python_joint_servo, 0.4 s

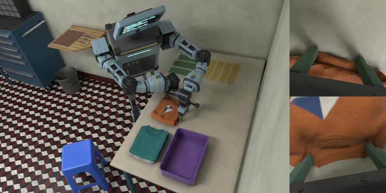R joints 99 -14 -98 76 -105 83 -37, 374 163 795, 0 0 -100, -77 -64 1, 109. L joints 104 31 -97 84 -95 76 95, 539 163 794, -5 -3 -100, 65 -76 -1, 82. Torso joints 414. Base. Camera 1556 -263 2118, -70 12 -70, 30 94 -13
right.servo_j([1.727, -0.250, -1.715, 1.332, -1.828, 1.441, -0.646])
right.gripper.move(0.109)
left.servo_j([1.816, 0.535, -1.697, 1.464, -1.664, 1.327, 1.651])
left.gripper.move(0.082)
torso.move(0.414)
base.move(0.000, 0.000, 0.000)

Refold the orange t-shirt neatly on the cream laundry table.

right.servo_j([1.771, -0.241, -1.679, 1.371, -1.798, 1.481, -0.628])
left.servo_j([1.812, 0.538, -1.697, 1.467, -1.668, 1.318, 1.651])
